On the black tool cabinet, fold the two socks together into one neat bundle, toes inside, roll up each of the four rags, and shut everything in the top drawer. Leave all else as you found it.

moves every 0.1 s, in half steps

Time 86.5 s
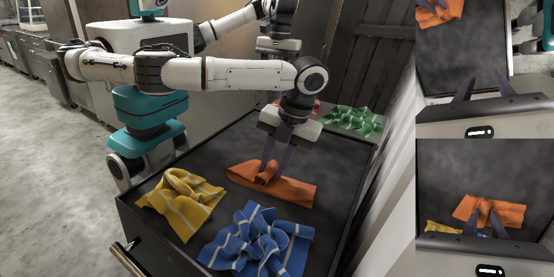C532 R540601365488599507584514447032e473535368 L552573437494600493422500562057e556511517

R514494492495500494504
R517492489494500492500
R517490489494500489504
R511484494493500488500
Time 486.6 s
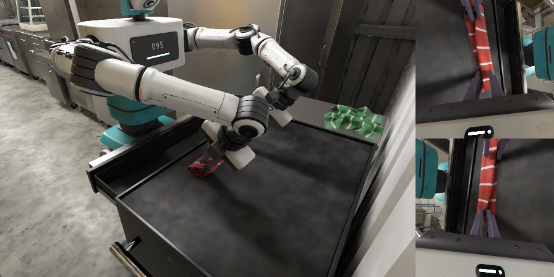C532 R498602378470581550565556449021e446531359 L523601409444581518435444552023e536534467

R512486490490500488500 L512486490490500488500e508466517
R512484490489500486500 L514484489489500486503e507462518
R509482495487500484500e472462491 L509484492487500484500
R505482496486500483505 L503482497485500481503
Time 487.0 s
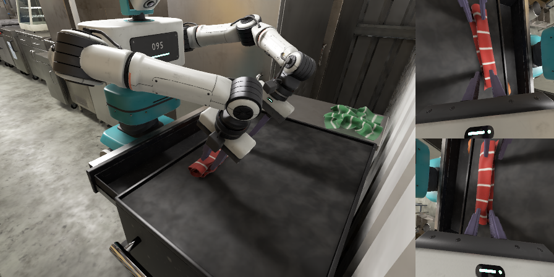C532 R500599376479588543570544444025e441524357 L526598407453588511430456556028e538526472

R497478503484500480500 L497478503482500478500
R491480508481500477504 L491478508481500477503
R486486511480500475500 L486486511481500477500
R483492514481500477503 L483494514480500478504
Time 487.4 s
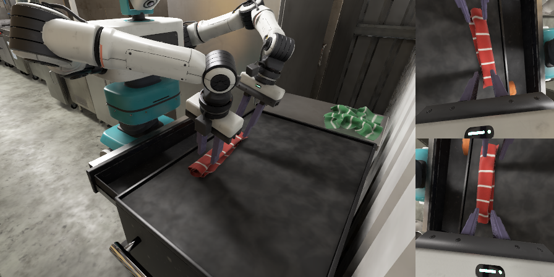C532 R499595377495595530576523440034e429515353 L524594409470595498424477560034e541514483

R475498520482500478500 L475498520481500479500
R467502526482500478503 L467500526482500478500
R467504526488500482500 L466504528486500483500
R472504523492500486500e459482500 L472504523490500488500e489466524
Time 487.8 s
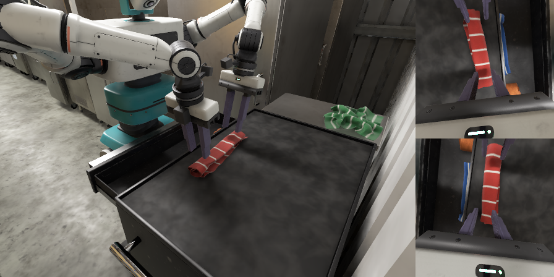C532 R493595381510598518578504438040e415510351 L518594413485598486422496562038e540504494

R486504511495500494500 L484504513e492478512
R495502504 L497502505499502498503e497494503
hold
L500500500501500502500
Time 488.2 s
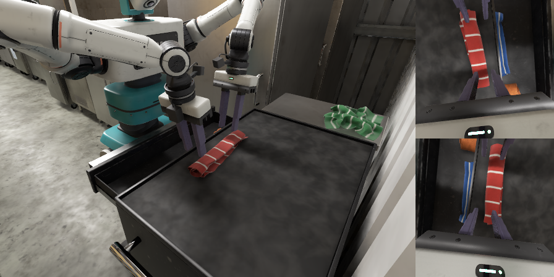C532 R490595383514598515578498438040e412508352 L516595415489598483422502562038e539501495

hold
hold
hold
hold
R503506497500498500500 L502506499
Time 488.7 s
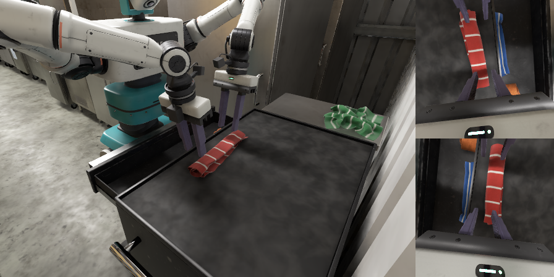C532 R490595383514598515578499438040e412508352 L516595415488598483422501562041e539501495

R506512495500494500500 L503514500
R511518494499492498500 L504520499499498498500
R511522494499492498500 L503524500
R506524495500492500500 L501524502
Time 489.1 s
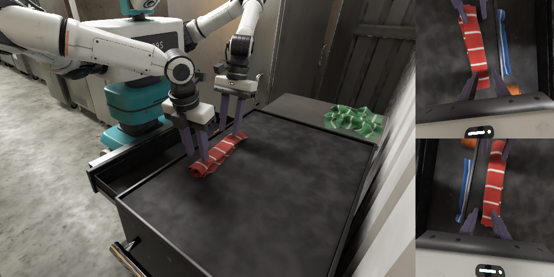C532 R492600382513598516582498443040e415510351 L516599415489598482421502561041e540503494

R505524496500492500500 L500526500500498500500
R504526499 L502526499
R500526500 L501526502
R500520500 L500522500
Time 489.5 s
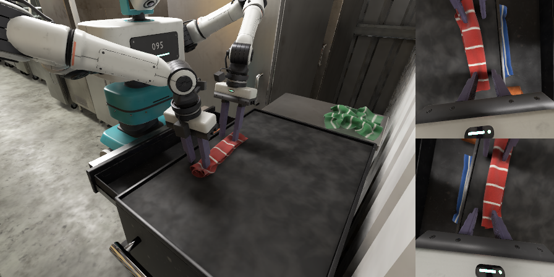C532 R493605382513598516583498445040e417513350 L516605415489598482421502561041e541505493

R500516500 L500516500
R498514501500500500500
L498512501
hold
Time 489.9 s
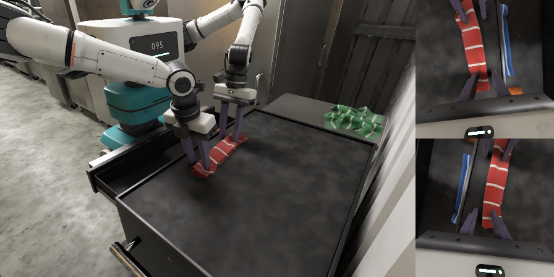C532 R493606382514598515583496445041e417513350 L516605415490598481421504561041e541505492

hold
R497508500 L500510500
R497506500 L501508502
R497504500 L500506503
hold
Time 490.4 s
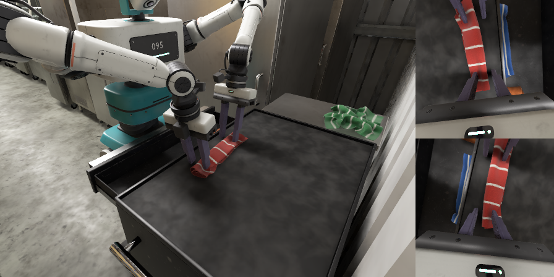C532 R493605382514598515583497445041e416513350 L517605415490598482421503561041e540505493

R499502498501500502492 L500506500501500502493
R502502496 L503506497
R506502495501500502485 L507506497501500502485
R508502494 L509506495
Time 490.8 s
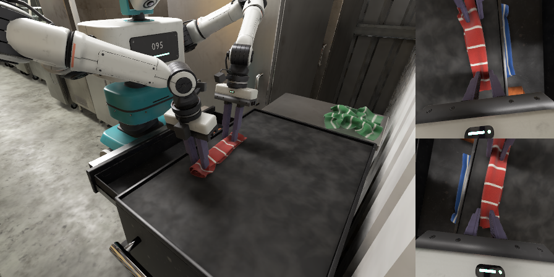C532 R494605381514598516583497445025e417514350 L518605415490598481421504561025e541506492

R506504495500500503492 L506506498501500502492
R506504495 L507506497
R506504495500500500491 L507504497501500502492
R508504494 L509504495
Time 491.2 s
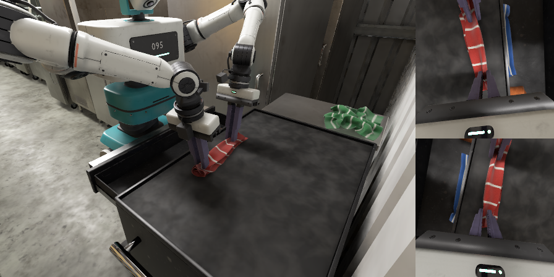C532 R495605380514598516584497445013e418514350 L519605414490598481421503561011e541506492

R507504492501500502494 L509506495503500500494
R507504492500500503494 L509504495503500500494
R505508493498500501495 L509504495
R502506496500500500495
